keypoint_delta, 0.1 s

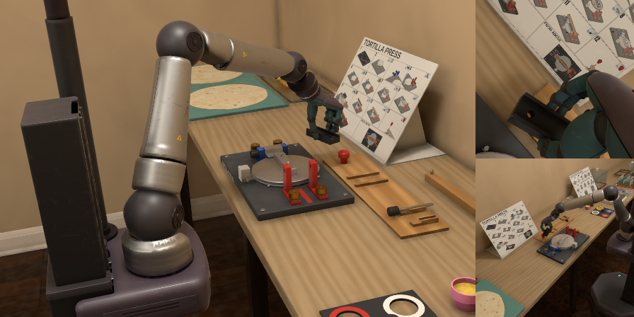R 193 579 1525, -1 100 0, 84 1 54, 31, tips 15 23 124, 23 69 125, 6 69 126, -10 43 56, -22 42 51. Base. Camera 682, -3 39 92, 100 7 0

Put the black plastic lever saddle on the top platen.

R464495478511501511489501488t501515497i499493498m500492497r500499500l501500500
